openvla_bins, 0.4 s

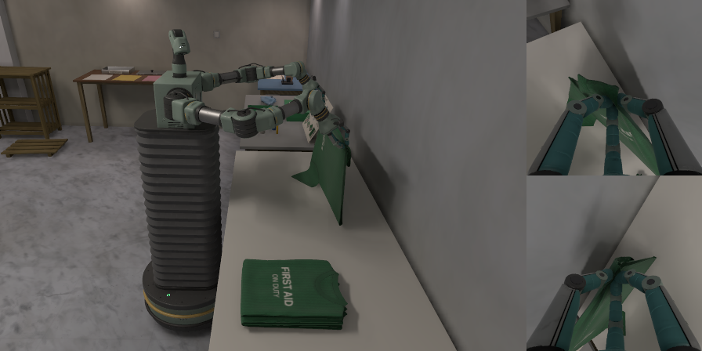R 334 -130 1569, 62 70 35, -78 56 27, 2, tips 0 -10 146, 5 6 144, -6 7 144. L 328 -413 2142, 62 70 35, 78 -56 -27, 2, tips 0 10 146, 6 -7 145, -5 -7 145. Base. Camera 983, 2 -90 -44

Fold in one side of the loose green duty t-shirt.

128 128 128 128 128 128 0 128 128 128 128 128 128 128 128 128 128 128 128 128 128 128 0 128 128 128 128 128 128 128 128 128 128 128 128
